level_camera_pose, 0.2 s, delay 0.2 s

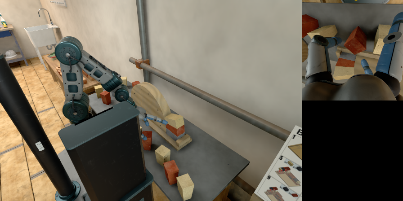R -77 691 738, 37 93 -4, 11 0 99, 88, tips 0 -54 157, 124 0 138, 0 53 157, -124 0 138. Base. Camera 821, -4 56 83, 100 7 0
R481673435537593496511500599088t500500500i500500500m500500500r500500500 B500500500

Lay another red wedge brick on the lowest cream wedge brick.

R481680434537593495513500599088t500501500
